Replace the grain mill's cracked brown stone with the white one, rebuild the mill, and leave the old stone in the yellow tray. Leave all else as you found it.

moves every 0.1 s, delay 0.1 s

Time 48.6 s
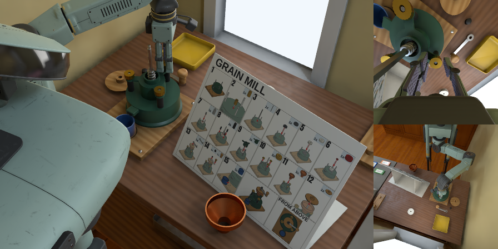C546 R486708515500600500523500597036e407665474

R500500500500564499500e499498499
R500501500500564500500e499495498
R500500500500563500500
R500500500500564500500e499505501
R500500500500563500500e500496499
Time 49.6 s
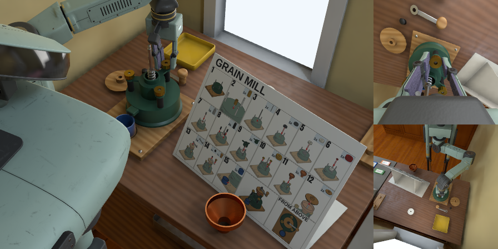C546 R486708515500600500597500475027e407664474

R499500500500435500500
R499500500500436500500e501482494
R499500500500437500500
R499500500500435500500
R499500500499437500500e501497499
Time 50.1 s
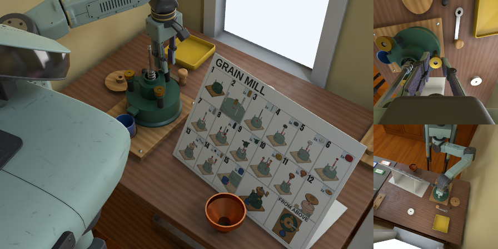C546 R486708515501600500564499577026e407656471

R499500500499436500500
R499500500499435500500e500505502
R499500500499437500500
R499500500499438500500e499505502
R499500500499436500500e500502501
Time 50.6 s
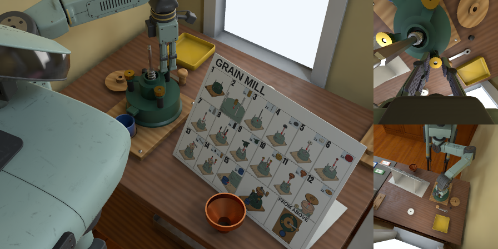C546 R486708515500600500460500592026e407654470

R500500500499436500500e501499500
R500500500499436500500e501501501
R500500500500435500500
R500500500500436500500e499504501
R500500500500436500500e500502501
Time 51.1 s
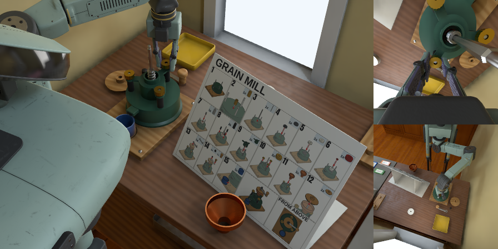C546 R485708515500600500400500503026e407654470

R500500500500437500500e500504502
R500500500500437500500e500500500
R500500500500436500500
R500500500500436500500
R500500500500441500500e501491497
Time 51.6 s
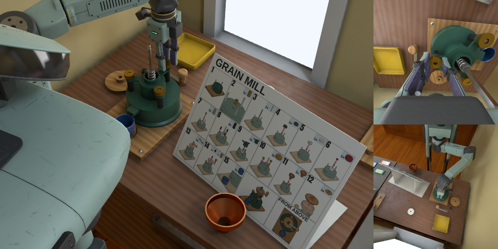C546 R485708515500600500454500411026e407654470

R500500501500462500500
hold
R500500501500497500500
hold
hold
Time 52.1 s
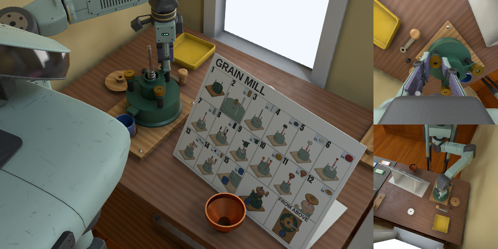C546 R486708515500600500509500400026e408651469

R500500501500525500510
R499500501500550500500
R499500500500564500500e497520507
R500500500500564500500
R501500499500564500500
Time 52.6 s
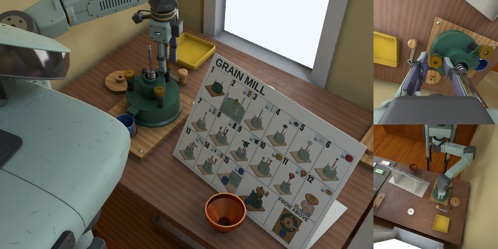C546 R485707515500600500456500410036e407656471

R500500500500563500500
R500500500500563500500
R500500500500563500500
R501500500500563500500
R500500500500564500500e501502501
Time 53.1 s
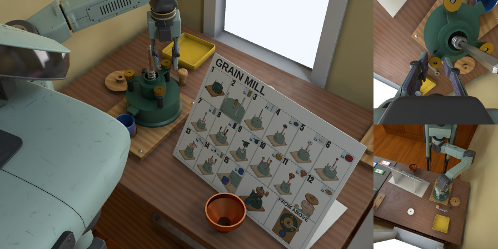C546 R485707515500600500400500501036e407663473

R500500500500564500500
R500500500500563500500
R501500500500564500500e501502501
R500500500500564500500e499494498
R499500500500563500500
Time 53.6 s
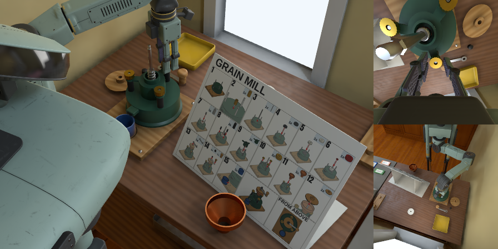C546 R486708515500600500458500591036e407665474

R499500500500564499500e499502500
R500501500500564499500e498497498
R500500500500563500500
R500499500500563500500
R501500500500563500500e500497499
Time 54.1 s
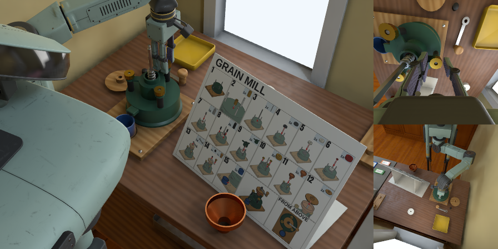C546 R485707515500600500563500578036e407664474

R500500500500563500500
R500499500500563500500
R501501500500563500500e500501500
R500501501500555500481e499494498
R499499500500514500500
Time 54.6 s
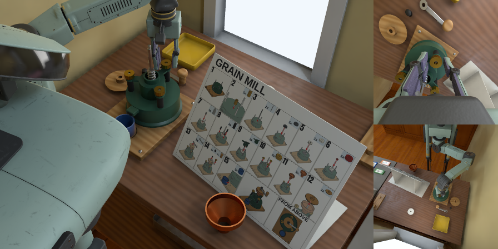C546 R486708515500600500597500477036e407665474

R500499500500468500500
R500501500500442500500
R499500501500437500500
R499500501500436500500
R499500500500435500500e501481493
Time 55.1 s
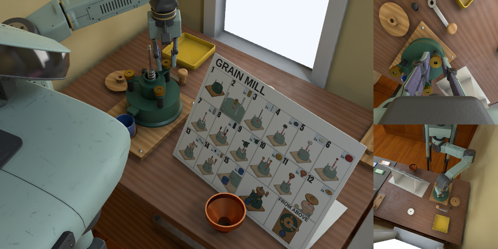C546 R486707515500600500598500519026e407660472

R499500500500435501500
R499500500500435501500e501495498
R499500500500435501500
R499500500500437500500e500501501
R499500500500436500500e499500500
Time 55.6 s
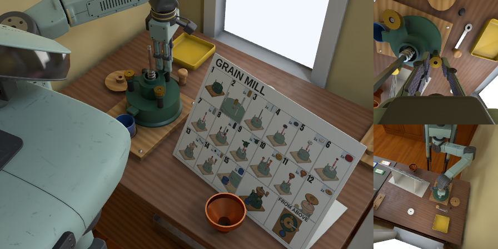C546 R486707515500600500526500597026e407655470

R499500500499435500500e500500500
R499500500500436500500e499502500
R499500500500436500500
R499500500499435500500e501503502
R499500500499436500500
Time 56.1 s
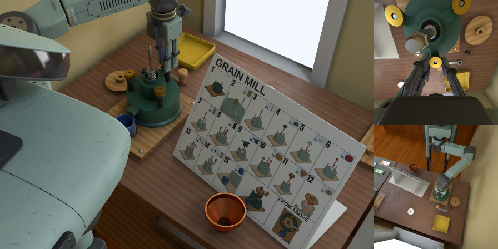C546 R486707515500600500424500565026e407654470

R499500500499436500500e499501500
R499500499500437500500e499503501
R500500500500436500500
R500500500500436500500e500502501
R500500500500437500500
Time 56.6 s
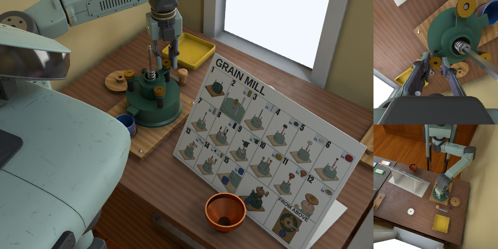C546 R485707515500600500409500459026e407654470

R500500500500436500500e500505502
R500500500500437500500
R500500500500439500500e500496498
R500500500500460500500
R500500500500484500500
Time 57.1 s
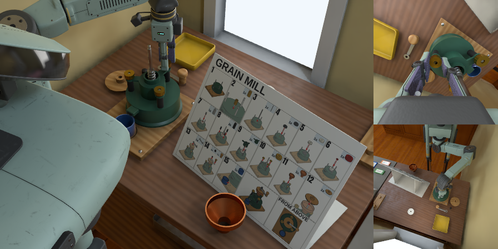C546 R485707515500600500495500400026e407653470

hold
hold
R500500501500525500510
R500501501500550500500
R500501500500563500500
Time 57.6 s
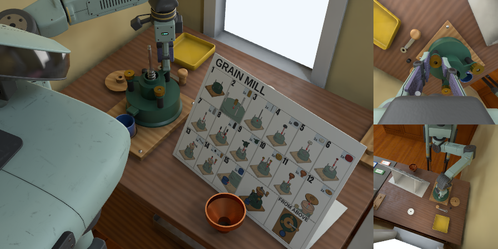C546 R485707515500600500498500400026e407654470

R500500500500563500500
R500500500500564500500
R500500500500564500500
R500501500500563500500
R501500500500564500500
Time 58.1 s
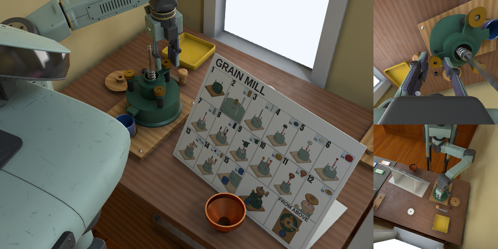C546 R485707515500600500409500458036e407661473

R500500500500564500500
R500500500500564500500e500501500
R500501500500563500500
R500500500500562500500e500500500
R501500500500564500500e499497499
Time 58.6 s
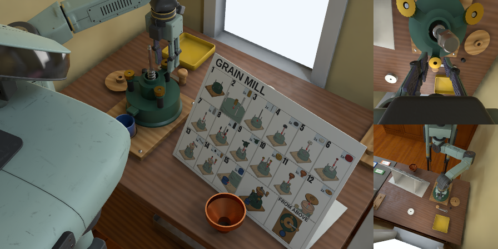C546 R485707515500600500422500563036e407664474

R500500500500563500500
R500500500500565500500
R500501500500563499500e499499499
R500500500500562499500
R499499500500564500500
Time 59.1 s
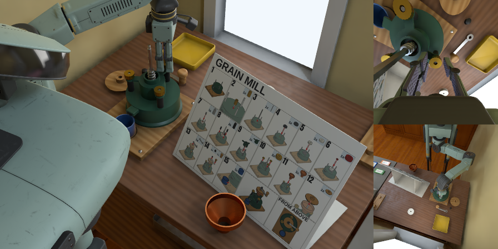C546 R486708515500600500523500597036e407665474

R501500500500564500500e501498500
R500501501500564500500e500493498
R500500500500564500500
R500500499500563500500e499501500
R500501500500563500500e499498499
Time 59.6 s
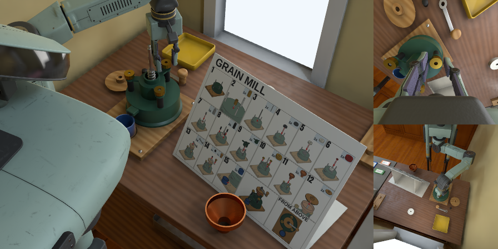C546 R485707515500600500598500521036e407664474

R499500500500555500481
R500500500500513500500
R501499500500467500500
R500499500500442500500
R499499500500436500500
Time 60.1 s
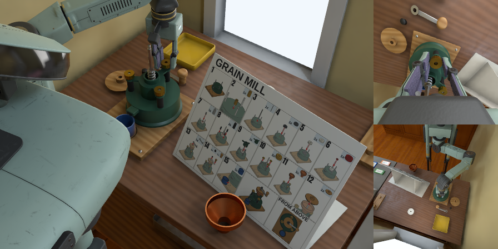C546 R486708515500600500597500475027e407663474

R499499500500437500500
R499498500500436500500e500481493
R499498500500436500500
R499498500500435500500e502485495
R499498500500436501500e501496499
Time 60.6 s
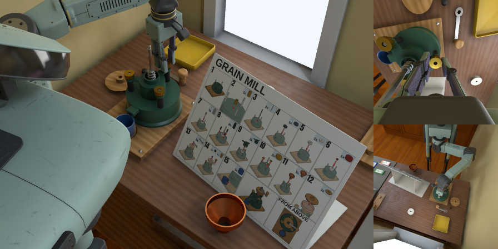C546 R486707515501600500565500576026e407656471

R499498500500437501500
R499498500500437500500e500502501
R499498500500436500500
R500497500500436500500e500503501
R500497500500435500500e501500500
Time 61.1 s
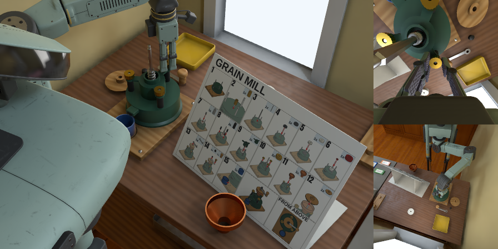C546 R486707515500600500460500592026e407654470

R500497500500437500500
R500497500500436500500e501499500
R500497500500436500500
R500497500500436500500e500504502
R500496500500436500500
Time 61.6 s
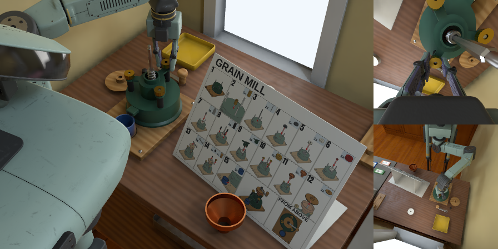C546 R485707515500600500400500504026e407654470

R500496500500435500500e500502501
R500496500500437500500e500501500
R500496500500436500500e501495498
R500496501500437500500e502495499
R500497500500440500500e501498500
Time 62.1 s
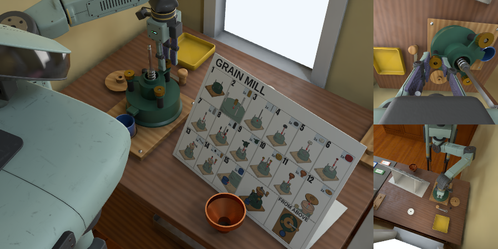C546 R485707515500600500453500412026e407654470

R500501500500460500500
R500501500500484500500
hold
hold
R500495500
